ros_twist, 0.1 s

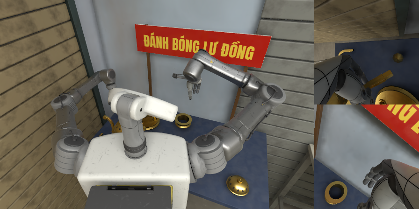R 568 -241 323, 0 0 -100, 94 -34 0, 45, tips 14 20 134, 25 81 135, 7 82 135, -12 82 131. L 681 190 150, -4 -70 -71, 44 -65 62, 1, tips 18 -39 122, 19 -64 123, 7 -49 68, -11 -46 60. Base. Camera -303 -87 944, 78 4 -62, 2 -100 -3

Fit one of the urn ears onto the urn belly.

right_twist: {linear: {x: 0.000, y: 0.000, z: 0.000}, angular: {x: 0.00, y: 0.00, z: 0.00}}
right_gripper: {position: 0.045}
right_thumb: {thumb_x: 0.000, thumb_y: 0.000, thumb_z: 0.000}
right_index: {index_x: 0.000, index_y: 0.000, index_z: 0.000}
right_middle: {middle_x: 0.000, middle_y: 0.000, middle_z: 0.000}
right_ring: {ring_x: 0.000, ring_y: 0.000, ring_z: 0.000}
left_twist: {linear: {x: 0.015, y: -0.059, z: 0.056}, angular: {x: -0.53, y: 0.28, z: 0.44}}
left_gripper: {position: 0.000}
left_thumb: {thumb_x: 0.000, thumb_y: 0.000, thumb_z: 0.000}
left_index: {index_x: 0.000, index_y: 0.000, index_z: 0.000}
left_middle: {middle_x: 0.000, middle_y: 0.000, middle_z: 0.000}
left_ring: {ring_x: 0.000, ring_y: 0.000, ring_z: 0.000}
cmd_vel: {linear: {x: 0.000, y: 0.000}, angular: {z: 0.00}}
